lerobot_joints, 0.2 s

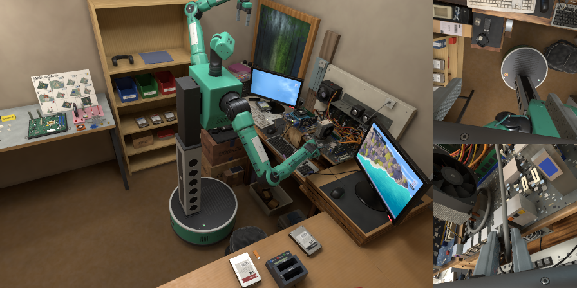R joints 6 50 -14 101 63 -30 29, 648 -378 961, 81 38 -44, 3 -79 -61, 16. L joints -5 140 46 87 -34 115 -145, 392 313 1586, 0 0 -100, 0 -100 0, 110. Torso joints 748. Base. Camera -585 -1286 2068, 36 68 -64, 90 -43 5
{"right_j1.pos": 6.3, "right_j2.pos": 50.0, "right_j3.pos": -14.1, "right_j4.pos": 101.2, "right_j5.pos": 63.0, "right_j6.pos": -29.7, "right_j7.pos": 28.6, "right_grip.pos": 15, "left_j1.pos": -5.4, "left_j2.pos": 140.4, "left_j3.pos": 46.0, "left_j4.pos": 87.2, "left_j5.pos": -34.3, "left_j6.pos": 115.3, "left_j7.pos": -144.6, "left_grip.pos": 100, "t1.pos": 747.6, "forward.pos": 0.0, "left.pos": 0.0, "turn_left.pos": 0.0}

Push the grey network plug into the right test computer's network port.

{"right_j1.pos": 6.0, "right_j2.pos": 50.1, "right_j3.pos": -13.9, "right_j4.pos": 101.5, "right_j5.pos": 62.9, "right_j6.pos": -29.7, "right_j7.pos": 28.8, "right_grip.pos": 29, "left_j1.pos": -5.3, "left_j2.pos": 140.4, "left_j3.pos": 46.0, "left_j4.pos": 87.2, "left_j5.pos": -34.2, "left_j6.pos": 115.3, "left_j7.pos": -144.6, "left_grip.pos": 100, "t1.pos": 747.6, "forward.pos": -0.1, "left.pos": 0.0, "turn_left.pos": 0.0}
